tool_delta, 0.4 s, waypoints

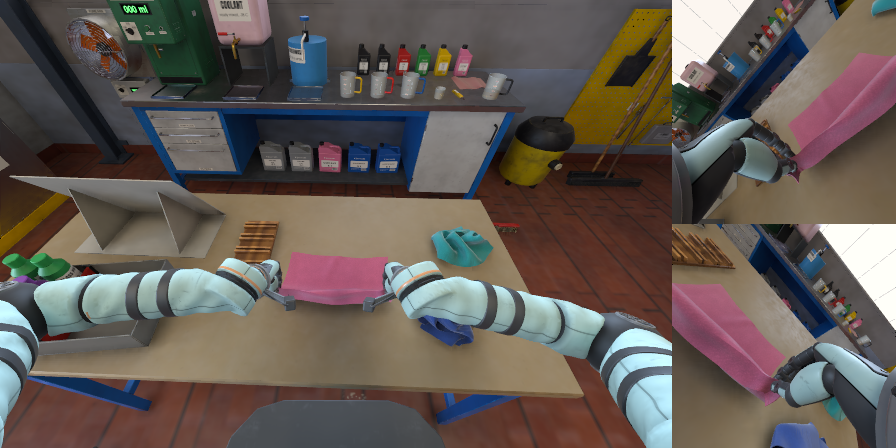R 121 528 291, 0 100 -1, 2 1 100, 0, tips 16 39 102, 19 47 105, 7 42 103. L -138 526 295, 0 100 0, -2 0 -100, 0, tips 14 -37 103, 18 -48 105, 2 -41 103. Base. Head 0 45. Camera 1498, 0 73 69, 100 0 0

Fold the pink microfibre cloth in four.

R500487506500500500500t501528482i498477487m498493495 L500514506500500500500t504468480i498526486m502507496 B500500500
